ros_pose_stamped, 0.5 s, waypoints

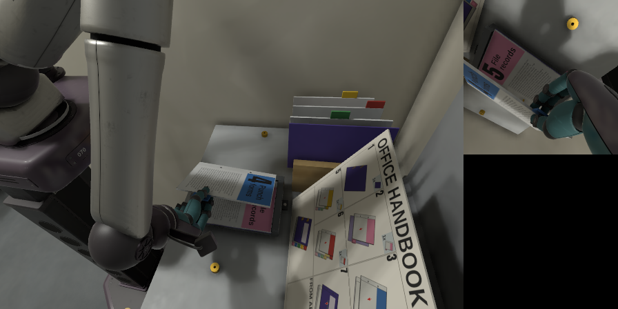R 351 7 139, 6 97 -21, 0 -21 -98, 0, tips 15 38 124, 24 54 125, 6 53 124, -10 43 56, -22 42 51. Base. Camera 535 -267 586, -25 64 -72, 97 22 -13
pose: {position: {x: 0.3512, y: 0.0070, z: 0.1391}, orientation: {x: -0.779, y: 0.020, z: -0.024, w: 0.626}}
gripper: {position: 0.0000}
thumb: {thumb_x: 0.0151, thumb_y: 0.0384, thumb_z: 0.1242}
index: {index_x: 0.0239, index_y: 0.0537, index_z: 0.1253}
middle: {middle_x: 0.0058, middle_y: 0.0526, middle_z: 0.1244}
ring: {ring_x: -0.0100, ring_y: 0.0432, ring_z: 0.0560}
little: {little_x: -0.0219, little_y: 0.0419, little_z: 0.0506}
base: {forward: 0.0000, left: 0.0000, turn_left: 0.000}

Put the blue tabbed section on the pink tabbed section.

pose: {position: {x: 0.3507, y: 0.0116, z: 0.1081}, orientation: {x: -0.777, y: -0.016, z: -0.056, w: 0.627}}
thumb: {thumb_x: 0.0141, thumb_y: 0.0523, thumb_z: 0.1192}
index: {index_x: 0.0221, index_y: 0.0471, index_z: 0.1228}
middle: {middle_x: 0.0058, middle_y: 0.0496, middle_z: 0.1234}
ring: {ring_x: -0.0102, ring_y: 0.0427, ring_z: 0.0556}
little: {little_x: -0.0215, little_y: 0.0419, little_z: 0.0505}
